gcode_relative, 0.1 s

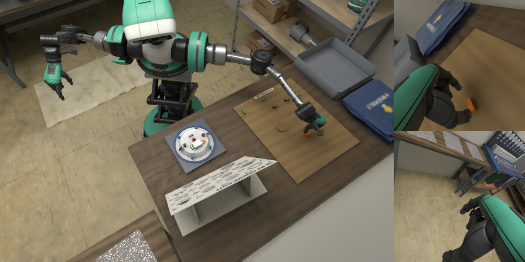R 398 -382 1013, 0 0 -100, 100 1 0, 55, tips 15 -1 125, 15 94 125, 6 43 74, -10 40 66, -22 39 60. L 354 798 856, 0 0 -100, 47 -88 0, 25, tips 15 -19 124, 15 -75 126, 6 -43 74, -10 -40 66, -22 -39 60. Base. Camera 1011 372 1870, -49 -11 -87, -16 99 -3

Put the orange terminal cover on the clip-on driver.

T1 G91 G1 X0.0 Y0.0 Z0.0 A0.0 B0.0 C0.0 S54.5
T2 G91 G1 X-0.1 Y-0.2 Z-1.7 A0.0 B0.0 C0.0 S25.0
